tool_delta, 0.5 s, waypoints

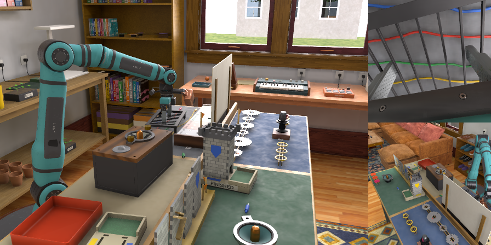R -88 563 1730, 0 100 0, 18 0 98, 108. Base. Camera 604, 0 32 95, 100 0 0

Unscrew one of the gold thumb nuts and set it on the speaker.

R499498477500500501500 B500500500
